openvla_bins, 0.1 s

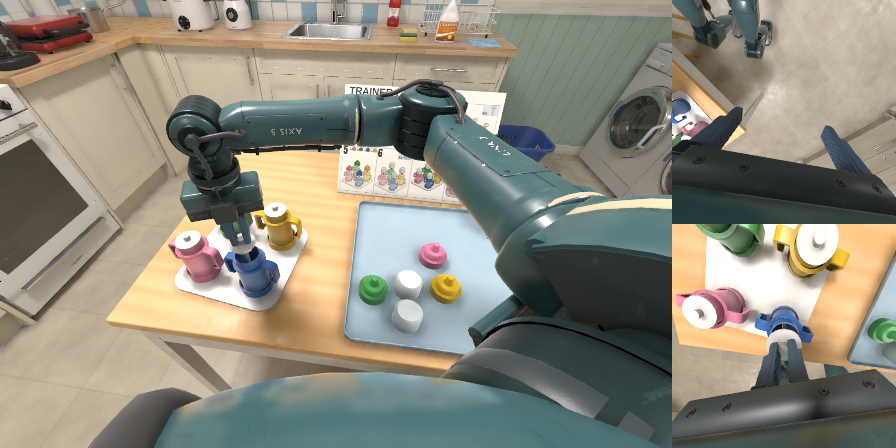R -173 24 493, 0 71 71, 97 -18 18, 11. L -429 160 57, 0 71 71, -85 37 -37, 110. Base. Head -32 45. Camera 525, 0 -71 -71

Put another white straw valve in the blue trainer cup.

128 132 132 128 128 128 1 128 128 128 128 128 128 255 128 128 128 128 128
